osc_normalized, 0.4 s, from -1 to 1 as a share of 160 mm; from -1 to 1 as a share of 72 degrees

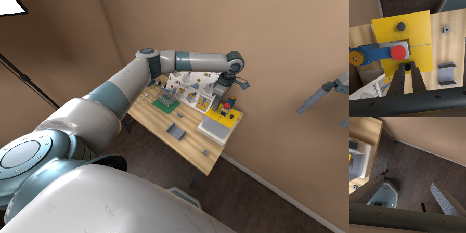R 647 -337 315, 0 0 -100, 0 -100 0, 128. L 639 47 184, 0 0 -100, -98 19 0, 16. Base. Head 28 51. Camera 124 34 672, 55 30 -78, 47 -88 0

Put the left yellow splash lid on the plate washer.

[0.000, 0.000, 0.000, 0.000, 0.000, 0.000, -1.00, 0.003, 0.002, 0.042, 0.000, 0.000, 0.000, 0.53, 0.000, 0.000, 0.000, 0.000, 0.000]
